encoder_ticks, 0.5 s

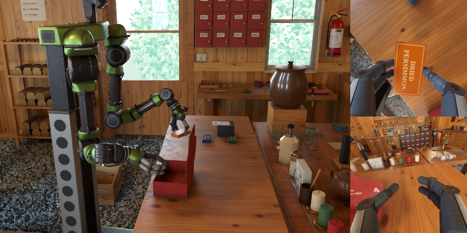R joints 55 -6 120 80 -102 34, 477 -415 1050, 95 2 -32, 2 -100 -1, 40, tips 0 -29 145, 12 28 147, -12 28 146. L joints 8 -12 134 18 -85 140, 426 253 950, 9 15 -98, 84 -55 -1, 53, tips 0 35 145, 12 -35 147, -12 -35 146. Torso joints 654. Base. Camera 772 -1631 1650, -19 93 -30, 98 19 -1
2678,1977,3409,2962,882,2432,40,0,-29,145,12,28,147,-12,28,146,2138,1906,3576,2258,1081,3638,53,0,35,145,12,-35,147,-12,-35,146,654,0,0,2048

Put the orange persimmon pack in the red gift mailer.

2678,1978,3409,2962,882,2432,40,0,-29,145,12,28,147,-12,28,146,1930,1937,3560,2302,1048,3593,38,0,27,143,12,-27,145,-12,-27,145,654,0,0,2048
